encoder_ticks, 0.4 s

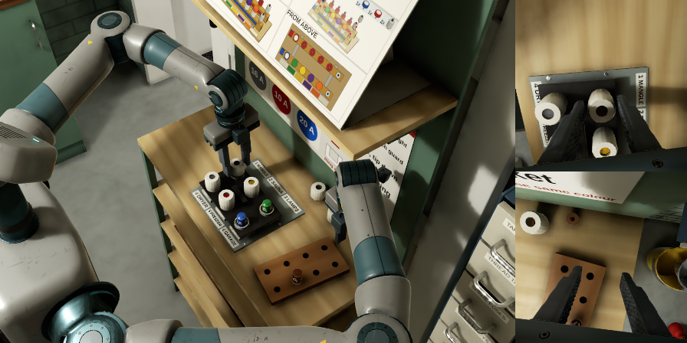R joints 101 44 -97 103 -86 87 -119, 627 -244 92, 9 0 -100, -5 -100 0, 56. L joints 95 33 -91 109 -87 89 -12, 571 117 72, 4 -2 -100, 100 2 4, 47. Torso joints 635. Base. Camera 54 -696 1202, 37 52 -77, 81 -59 -1
3201,2547,948,3219,1065,3036,698,56,3134,2419,1017,3292,1057,3059,1911,47,635,0,0,2048

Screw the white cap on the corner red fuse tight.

3201,2547,948,3218,1065,3036,698,56,3147,2414,1000,3282,1072,3053,2575,47,635,0,0,2048
